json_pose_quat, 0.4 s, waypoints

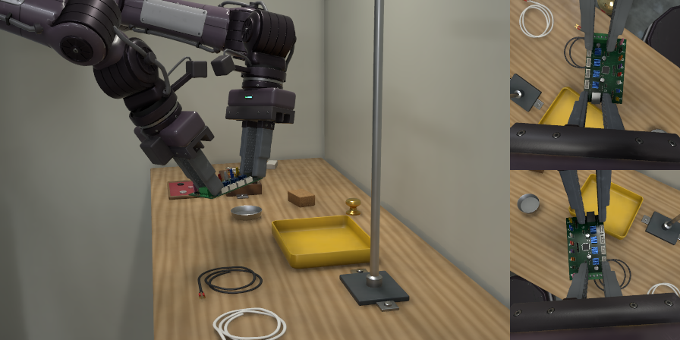R 600 78 135, 20 51 -84, 97 -23 9, 19. L 620 162 143, 3 -28 -96, -97 24 -10, 20. Camera 1192 -616 375, -57 78 -24, 81 58 -3
{"right": {"position": [0.600, 0.078, 0.135], "rotation": [0.140, -0.745, -0.604, -0.246], "gripper": 0.019}, "left": {"position": [0.620, 0.162, 0.143], "rotation": [0.074, 0.605, -0.784, 0.118], "gripper": 0.020}}

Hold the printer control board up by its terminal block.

{"right": {"position": [0.600, 0.078, 0.134], "rotation": [0.140, -0.744, -0.604, -0.247], "gripper": 0.000}, "left": {"position": [0.614, 0.160, 0.162], "rotation": [0.073, 0.607, -0.782, 0.118], "gripper": 0.015}}
